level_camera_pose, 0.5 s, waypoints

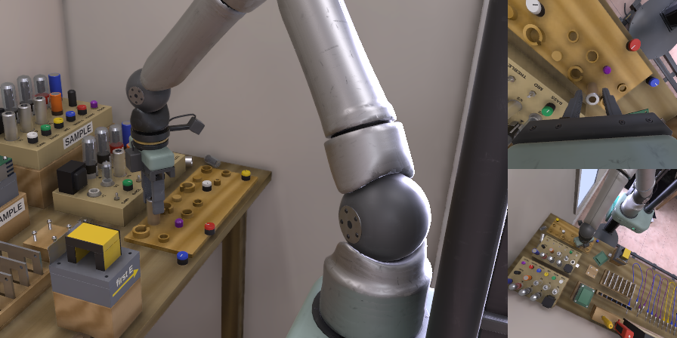R -172 606 1072, 0 100 0, 48 0 -87, 38. Camera 660, 1 44 90, 100 -3 0
R457652518500600500548500413038

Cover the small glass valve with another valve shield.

R457653518500600501548501412000
